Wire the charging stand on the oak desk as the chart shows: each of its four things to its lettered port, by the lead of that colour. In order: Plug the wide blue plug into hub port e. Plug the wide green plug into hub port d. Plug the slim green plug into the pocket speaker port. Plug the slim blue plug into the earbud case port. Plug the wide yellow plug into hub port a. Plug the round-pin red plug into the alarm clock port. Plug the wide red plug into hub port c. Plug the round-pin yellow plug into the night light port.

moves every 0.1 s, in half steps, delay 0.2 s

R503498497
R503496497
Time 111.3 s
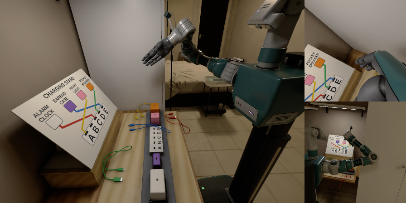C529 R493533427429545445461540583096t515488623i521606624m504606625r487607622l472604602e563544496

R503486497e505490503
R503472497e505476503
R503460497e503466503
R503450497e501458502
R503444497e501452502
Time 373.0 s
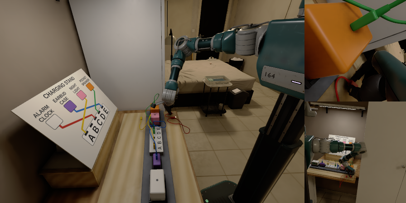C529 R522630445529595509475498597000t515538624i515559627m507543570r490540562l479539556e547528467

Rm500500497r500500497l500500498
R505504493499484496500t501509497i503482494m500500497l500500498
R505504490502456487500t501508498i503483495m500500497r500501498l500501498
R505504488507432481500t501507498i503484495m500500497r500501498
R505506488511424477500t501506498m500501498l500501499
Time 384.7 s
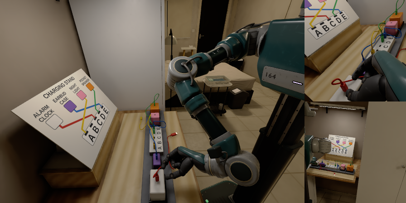C529 R505604321422560482473494596010t515529625i515565625m506544574r490540566l479539559e524538367

R534496582512498468500e468462560
R521520612514498456500e463474597
R514534631516498449500
R515536636518496444500
R520532637518496442500
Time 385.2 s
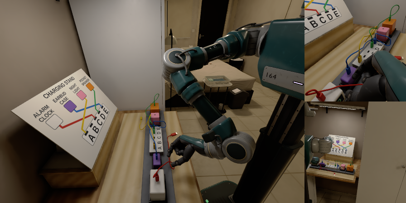C529 R512606340439578486470494595013t514527625i515566625m506544574r490540566l479539559e517530384

R523530635518498442500
R524524633518498442500
R524522628516498443500
R520518616515498447500
R516522600513498454500e525496592
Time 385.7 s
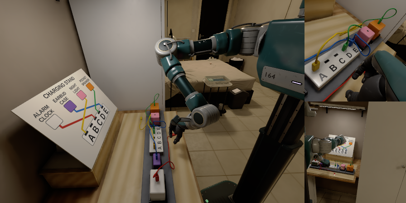C529 R519615375485599498465497594013t514527625i515566625m506544574r490540566l479539559e516523418

R503532567509498468500e522518561
R492540539507498481500e514528531
R492528515
R497512503
hold
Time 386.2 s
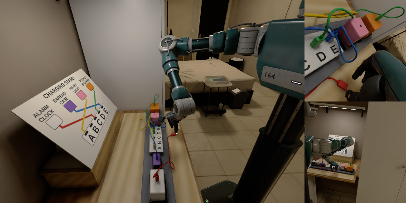C529 R521622394516599506463500593013t514527625i515566625m506544574r490540566l479539559e520526431

hold
hold
hold
R502498499
R500496497
hold
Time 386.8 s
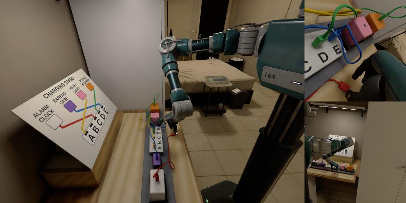C529 R521623395516599506463500593013t514527625i515566625m506544574r490540566l479539559e520526431

hold
hold
R503518497t501501500i500499500
R502534496500498500500e503532495
R503536497e506536500
R502522499e507528505
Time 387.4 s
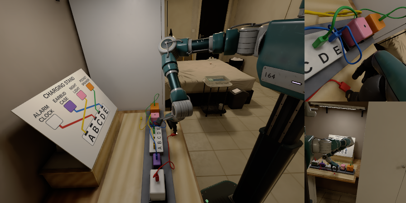C529 R521625394516599506463500593012t515527625i515566625m506544574r490540566l479539559e520529430

R503514500e504516502
R502510499e503510500
hold
R502502499
hold
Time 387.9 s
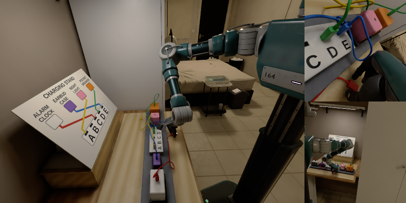C529 R520630394516599506462500593012t515528625i515566625m506544574r490540566l479539559e521533431

hold
R502504499
R502506499t500500499
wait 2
R503506497i500501500
hold
Rt500501501i500499501
Rt500503501i500497501
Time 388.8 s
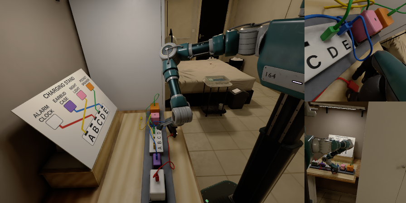C529 R520630394516599507463500593011t515528624i515565625m506544574r490540566l479539559e521533430

Ri500496500
Rt500505500i501493500
Rt500507500
Ri501492499
Rt500506500i501490499
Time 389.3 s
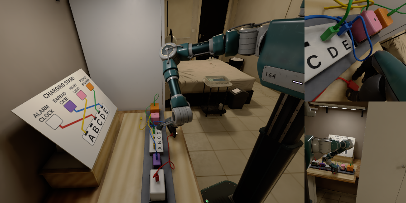C529 R520630394515599507463499593008t515531625i515564626m506544574r490540566l479539559e521533430

Rt500504499i501492498
Rt501509497i502487496m500500499r500500499l500501499
Rt501515495i503481494m500500497r500500497l500500498
Rt501516495i503480494l501500497
Rm500500497r500500497l501500497
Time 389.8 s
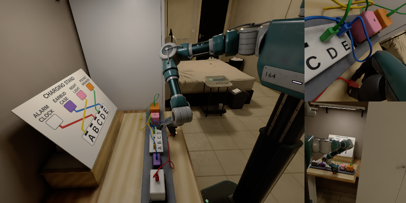C529 R520630395515599507463499593003t515535625i515562627m506544574r490540566l479539558e521533430

Rm500500497r500500497
Rm500500497r500500497l500500498
hold
Rt502513496i503481494m500500497r500500497l500501498
R505508496t502512496i503482494m500500497l500501498
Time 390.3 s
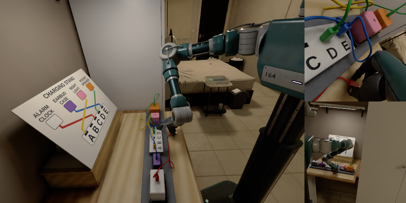C529 R520630395515599507463499593002t514536625i515562627m506544568r490540561l479539554e521533430

R506506495497498497500t502511497i503483495m500500497r500501497
R512506492501490492500t501510497i502484495m500500497l500501498
R519506488507480483500l500501499
R524508485516468467500t501509497i503485496r499502499
R522510483526460453500l500501500
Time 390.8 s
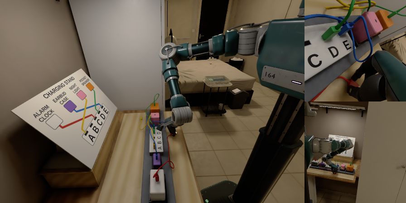C529 R521630394519597511457499590002t515536625i515562627m507545564r491541557l479541551e521533428

R515512481536456444500
R514514482540456446500m500500501l500500501
R511516488528472462500
R512514495511488482500r500500501
Rt500507498
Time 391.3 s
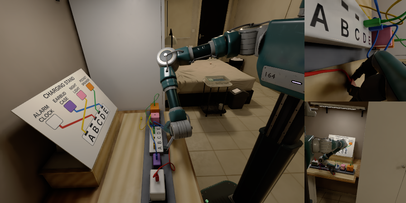C529 R524630392545576547429498571001t515538624i515564628m507544564r490542557l478541552e517537410

hold
hold
R508508501t501511497i503480494
R506508500t501515495i504476492r500500499
R504508502m500500499r500501499l500500499
hold
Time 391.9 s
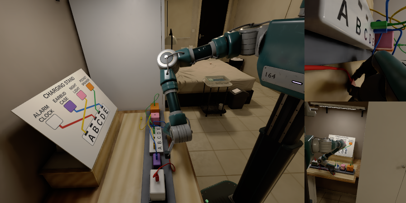C529 R524630392546575549428498570001t515538624i515564628m507544565r490542558l478541552e517537409

Rt502515495r500501499
hold
hold
R504506499
R503504500
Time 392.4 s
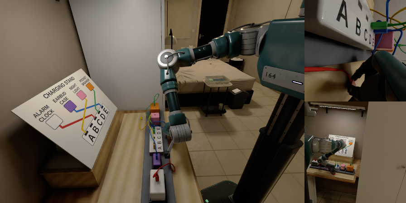C529 R524630392546575548428499570001t515538624i515563627m507544564r490543556l478541551e517537409

R502502499
R502498499
R503494497
R504488499t503516494i504479493m500501499r500500499l501501499
R504482499t502512496i503484495
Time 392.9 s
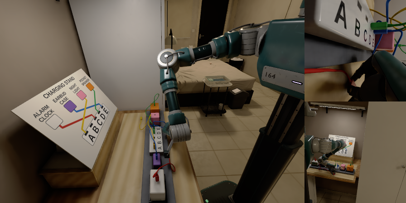C529 R523630392546575548429500570001t515537625i515562627m507544564r490543556l478541551e517537410

R503480500t501509497i501488496l501500500
Ri500488497m500499501r500500501
R502494499t502511497i501489497l500499502
Rm500499502r500499502
hold
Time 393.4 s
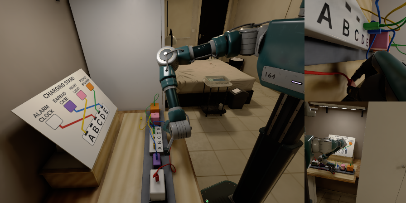C529 R524627392547575547429500570003t515535625i515561627m507544564r490543557l478541551e517534411

hold
R502478499
R503456497498504504500t501512496i502488497
R502448496489516518500
R503458492481528530500
